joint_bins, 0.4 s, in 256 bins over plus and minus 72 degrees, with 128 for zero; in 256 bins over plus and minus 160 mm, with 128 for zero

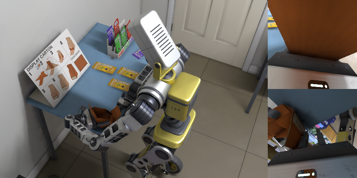R joints 37 35 -89 117 -144 34 -63, 261 64 779, 9 76 -64, -49 -53 -70, 27. L joints 34 26 -49 58 -62 107 -112, 332 101 810, -68 -72 -16, -73 69 0, 83. Torso joints 411. Base. Camera -318 1042 2363, 29 -59 -76, -88 -47 2

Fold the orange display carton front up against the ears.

133 127 127 125 137 120 122 64 129 135 122 145 121 115 134 187 128 128 128 128
